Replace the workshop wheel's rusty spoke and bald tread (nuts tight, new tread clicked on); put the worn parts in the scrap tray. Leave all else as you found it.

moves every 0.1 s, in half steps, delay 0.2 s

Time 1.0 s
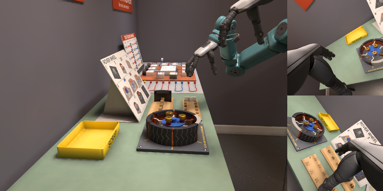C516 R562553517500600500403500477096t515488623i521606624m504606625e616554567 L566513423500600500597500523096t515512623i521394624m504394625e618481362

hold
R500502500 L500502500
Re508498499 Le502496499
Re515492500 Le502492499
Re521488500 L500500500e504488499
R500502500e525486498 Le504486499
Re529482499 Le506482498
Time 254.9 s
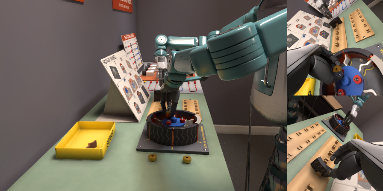C516 R523574562500600500486500401024t515527625i524566625m507566625e592525575 L523578465500600499519499402016t518468624i524438625m505437625e545512374

L496500501500580500500t494490497i499507498m501507497
L498500501502592499500
L499498503502604499500
L499498503500612500500
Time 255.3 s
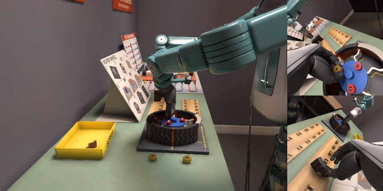C516 R523574561500600500487500401024t515527625i524566625m507566625e592525575 L522578465499600499470499405017t518469624i524437625m506437625e543513380

L501498502499612498500
L501498502499612498500e499482633
L501498502498612501500
L501498502498612501500
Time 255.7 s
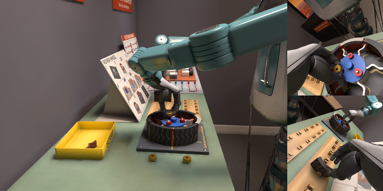C516 R523574562500600500486500401024t515527625i524566625m507566625e592525575 L522578465500600501411500454017t516469624i524437625m506438625e541515400

L502498499498612501500m500504499
L501498497498612501500
L499498496498602501500
L499500498498562501500
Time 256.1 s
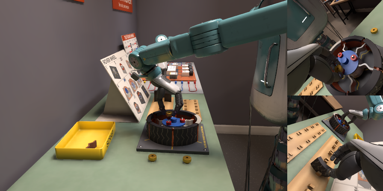C516 R523574562500600500486500401024t515527625i524566625m507566625e592525575 L522578466500600501405500532017t515470624i524437625m506439625e545511427

L497500499498524501500
hold
hold
L499500498501500502500
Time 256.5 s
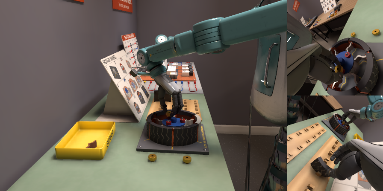C516 R523574561500600500486500401024t515527625i524566625m507566625e592525575 L522578466501600500425501566017t514469624i524437625m506439625e549510435

L499500498501510502500
L499500498500518500500
L499500498500514500500
hold
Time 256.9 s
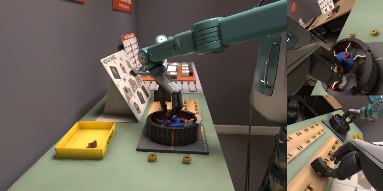C516 R523574561500600500486500401024t515527625i524566625m507566625e592525575 L522578466501600500428500569017t514470624i524437625m506439625e548510434

hold
Lt499490498i499506499m500503499
Lt500497499i500502499m500501499
Lt500501500i500499500m500499500
Li500498500
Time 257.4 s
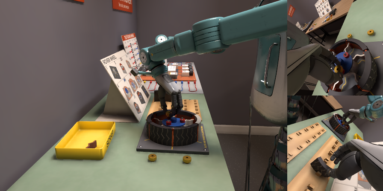C516 R523574562500600500486500401024t515527625i524566625m507566625e592525575 L522578466501600500431500572018t515470624i524437626m506438625e548510434

Lt500501500i500498500m500498500
Lt500502500i500497500m500497500
Lt500506500i500494500m500492500
Lt500506500
Lt500503500i500494500
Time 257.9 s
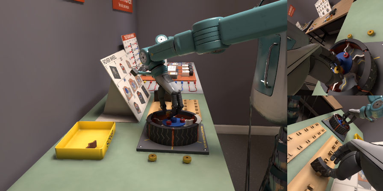C516 R523574561500600500486500401024t515527625i524566625m507566625e592525575 L522578465500600500431500572023t515473624i524435625m506435625e548510434

Li500494500
L500498500i500494501
L500484500500494500500i500495501
L498470494500484500500i500498500
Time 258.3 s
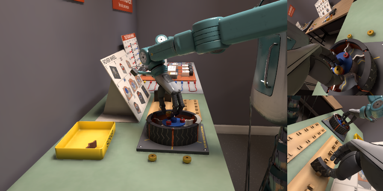C516 R523574561500600500486500401024t515527625i524566625m507566625e592525575 L522578465500600500431500572033t515477624i524430625m506429625e548510434

L490468476500454500500i500502500e476482453
L483474453500426500500e466488421
L477482440502410499500e464498396
L477492434502406499500i500501500e472508379
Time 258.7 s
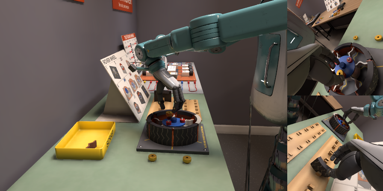C516 R523574562500600499486499401024t515527625i524566625m507566625e592525575 L521572462500600500416500554034t515477624i524428625m506429625e545508429

L477498434500404500500e483510375
L477500434500406500500e494510372
L475500435501406497500e505508372
L476502432501406497500e518508372
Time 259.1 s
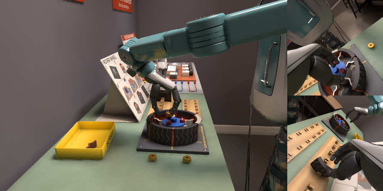C516 R523574561500600500486500401024t515527625i524566625m507566625e592525575 L516570449499600500401499489033t515477624i524429626m506429625e539508405

L476500432500406500500e529506373
L477500434500406500500e539502378
L477504434502406499500e547500386
L475510436502406499500e553498397
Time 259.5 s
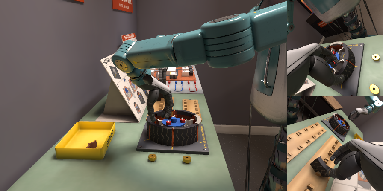C516 R523574561500600500486500401024t515527625i524566625m507566625e592525575 L511571433499600500436499423033t515477624i524429626m506429625e545510372

L480526443500406500500e554502413
L483542455500408500500e553504428
L491556471500410500500e544504448
L496562487500414500500
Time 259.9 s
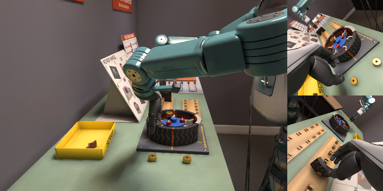C516 R523574561500600500486500401024t515527625i524566625m507566625e592525575 L506576421500600499500499400033t515477624i524429626m506429625e556510353

L499554496503438501500
L501542502503466501500
L501524502
L501510502500496500500
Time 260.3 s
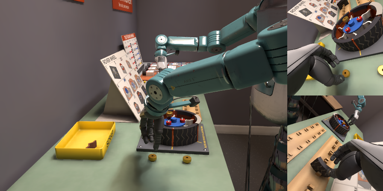C516 R523574561500600500486500401024t515527625i524566625m507566625e592525575 L506587419500600500544500410033t515477624i524429626m506429625e560511349

hold
hold
hold
L500518500
L499536498
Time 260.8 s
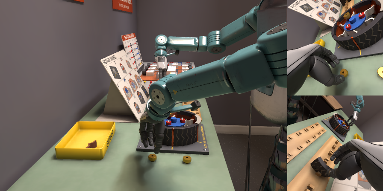C516 R523574561500600500487500401024t515527625i524566625m507566625e592525575 L506588420500600500546500411033t515477624i524429626m506429625e560512349

L499540498
L500532500
L501518502
hold
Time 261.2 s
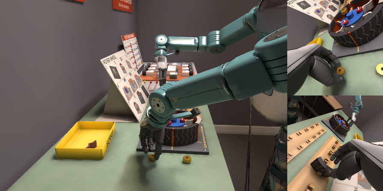C516 R523574561500600500486500401024t515527625i524566625m507566625e592525575 L506593419500600500546500411033t515477624i524429626m506429625e560515351

hold
hold
Lt500495500i500506500m500506500
Lt500489500i500512500m500511500
Lt501497500i500502500m500502500
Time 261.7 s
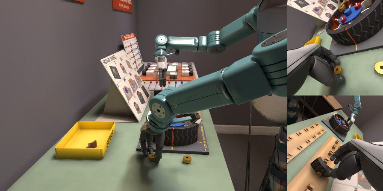C516 R523574561500600500486500401024t515527625i524566625m507566625e592525575 L506596419500600500546500411033t515477624i524429626m506429625e560516352

Lt501490497i499505498m500504498
Lt502483495i499508497m500507497
Lt502480494i499511497m500510497
L500490500500496500500
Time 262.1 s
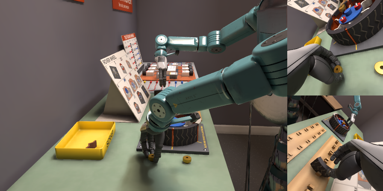C516 R523574561500600500486500401024t515527625i524566625m507566625e592525575 L506596419500600500546500411020t515470624i524435625m506435625e560516352

L500472500500490500500i498510497m499509496
L500448500500476500500
L500428500500458500500e516478472
L504416507500444500500e515480476
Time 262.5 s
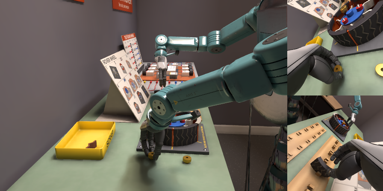C516 R523574561500600500486500401024t515527625i524566625m507566625e592525575 L506593419500600500549500413016t516468624i524437625m506436625e560515350

L513420527499436498500
L520426548500432500500
L532450574500426500500
L542478598500420500500
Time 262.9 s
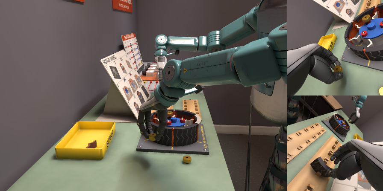C516 R523574561500600500486500401024t515527625i524566625m507566625e592525575 L507577422500600499576499436016t516468624i524437625m505437624e563511346

L547496609500418500500e437562631
L546504605498422501500e445560650
L539516582498438501500e468550630
L528528554498458501500
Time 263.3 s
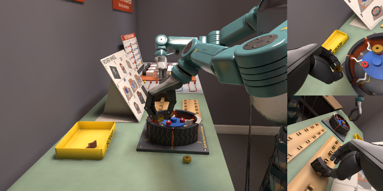C516 R523574561500600500486500401024t515527625i524566625m507566625e592525575 L515571440501600500599499486016t516468624i524437625m505437624e553520364

L514522525500478500500
L507510508500492500500
Lt500482494
hold
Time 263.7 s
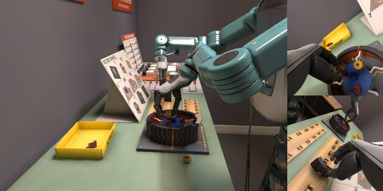C516 R523574562500600500486500401024t515527625i524566625m507566625e592525575 L520574452500600500598500519016t516468624i524437625m505437624e549528383

hold
L501504502
L501508502t501484495m501507498
L503510501t501485495i499508497
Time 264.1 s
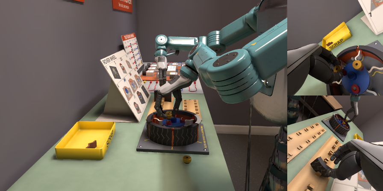C516 R523574561500600500486500401024t515527625i524566625m507566625e592525575 L521575452500600500598500520016t515468624i524437625m505437624e549529384

L503508501
L500508500t501486496i499508498
L500508500500508500500
L500506500499546498500
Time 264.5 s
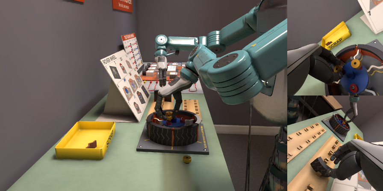C516 R523574561500600500486500401024t515527625i524566625m507566625e592525575 L521576452500600500598500520017t515468624i524437625m507436625e550529384

L500504500499588498500i498507498m499507497e502460422
L501504497500610500500
L501504497500614500500
L501504497499614498500e503438436
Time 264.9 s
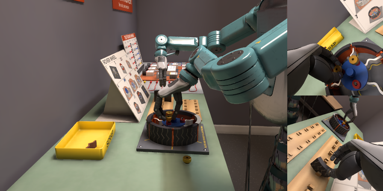C516 R523574561500600500487500401024t515527625i524566625m507566625e592525575 L521577452500600499599500489017t514469624i524438625m506437625e550526376

L503504497501612497500e490426461
L501504496501596497500
L499504496501580497500
L499504496502570499500
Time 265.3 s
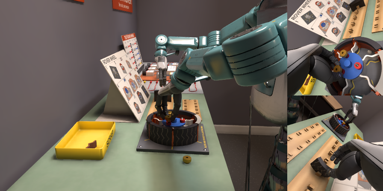C516 R523574561500600500486500401024t515527625i524566625m507566625e592525575 L521577452499600499552499415017t514469624i523437625m506437625e549509363

L499504496500570500500
L497504499500572500500
L497504499499574498500e496540533
L497504499499584498500
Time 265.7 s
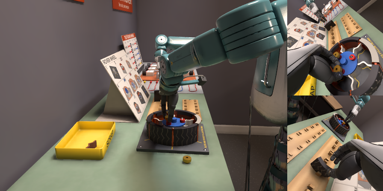C516 R523574562500600500486500401024t515527625i524566625m507566625e592525575 L521577452499600499503499400017t515468624i523437625m506437625e546506367

L497504499500600500500
L497504499500612500500
L498504501500616500500
L498504501500616500500e478492622
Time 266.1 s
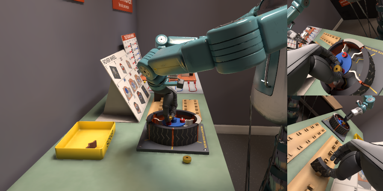C516 R523574561500600500486500401024t515527625i524566625m507566625e592525575 L520577452499600500451500413016t515468624i523437625m506437625e544512375

L498504501498616501500
L499504503498616501500e497480621
L499504503498616501500
L499502503498616501500
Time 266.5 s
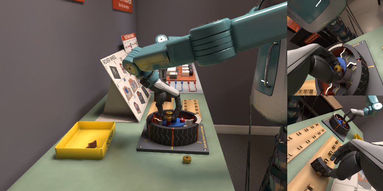C516 R523574561500600500487500401024t515527625i524566625m507566625e592525575 L520577452500600501401500488016t515468624i523437625m506437624e540510405

L499504503498616501500t500487496m501506499
L499504503498590501500e508504531
L501502502498546501500
hold
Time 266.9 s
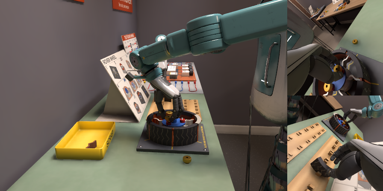C516 R523574561500600500487500401024t515527625i524566625m507566625e592525575 L520577452500600501418500557017t515468624i523437625m506437625e541508416

L498504501
hold
hold
Lt500490497i499506498m500505498
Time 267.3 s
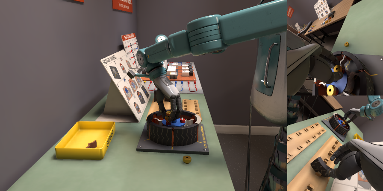C516 R523574561500600500487500401024t515527625i524566625m507566625e592525575 L520577452500600500431500572017t515468624i523437625m507436625e542509418

L500502500500496500500t500497499i500502499m500502499
Lt500501500i500499500m500499500
L500502500500488500500t500501500i500499500
L500502500501452502500t500502500i500498500m500498500
L500500500501412502500t500502500i500497500m500498500
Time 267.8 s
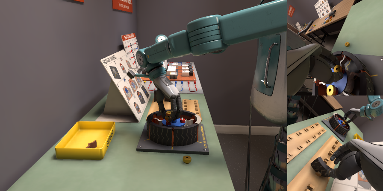C516 R523574561500600500486500401024t515527625i524566625m507566625e592525575 L520577452500600500429500570019t515470624i524436625m507435625e542509418

L501500497502390499500t500503500i500497500m500497500
L501498497502386499500e491514421
L501498497502388499500t500502500i500499500
L500498500502388499500
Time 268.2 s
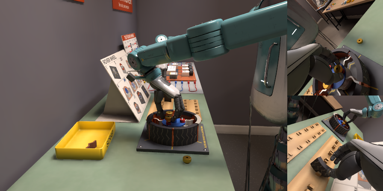C516 R523574562500600500486500401024t515527625i524566625m507566625e592525575 L520577452499600500403499525024t515472624i524433625m507433625e541512411

L500500500502386499500t500501500e513516382
L500500500502386499500
L501500497502388499500
L501498497502390499500e533498399
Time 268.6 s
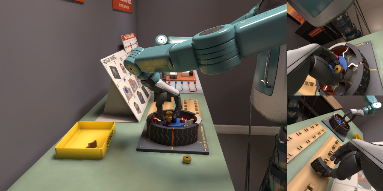C516 R523574561500600500486500401024t515527625i524566625m507566625e592525575 L520577452499600500416499446027t515474624i524432625m507431626e542515390

L502498499502398499500
L503500501503406501500
L504502501503412501500
L504500501502416499500e521510468
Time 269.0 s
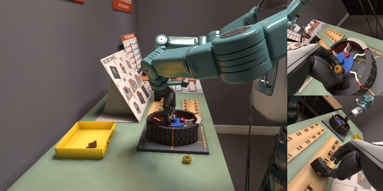C516 R523574561500600500486500401024t515527625i524566625m507566625e592525575 L520577452500600499480499402028t515474624i524432625m507431626e548515369

L504500501502416499500
L501500502500410500500
L498498501501402502500
L499498503501396502500
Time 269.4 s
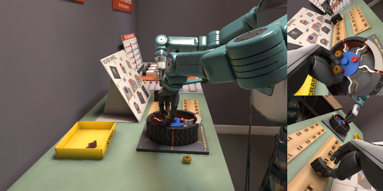C516 R523574561500600500486500401024t515527625i524566625m507566625e592525575 L521577452500600499541499409028t515474624i524432625m507431626e552517362

L498500501501390502500
L498500501501386502500e495554582
L498500501498386501500
L501500502498410501500
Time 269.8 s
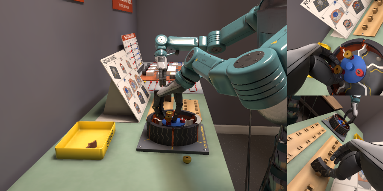C516 R523574561500600500486500401024t515527625i524566625m507566625e592525575 L521577452501600500595500470028t515474624i524432625m507431626e554531373

L503500501498454501500
hold
hold
hold
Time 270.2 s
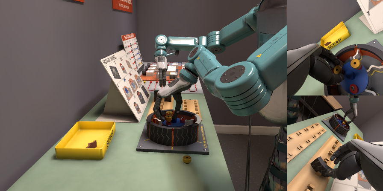C516 R523574562500600500486500401024t515527625i524566625m507566625e592525575 L521577452500600501598500520028t515474624i524432625m507431626e554536384

Lt500498500i500502500m500503500
L500500500497504499500t500496500i500505500m500506500
L500500500500506500500
L500500500500512500500t500496500i500505500m500506500
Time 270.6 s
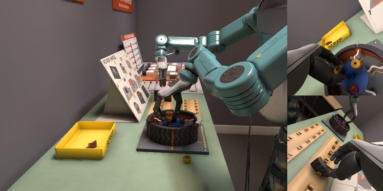C516 R523574562500600500486500401024t515527625i524566625m507566625e592525575 L521577452500600500598500520027t515474624i524432625m507432626e554536385

L500502500500548500500t500501500i500505500m500501499
L500502500500590500500t501497499i500501499m500503498e499458418
L501500497500610500500t501491498i499503499m499505498
L502500499499612498500t501484496i499505498m499507498
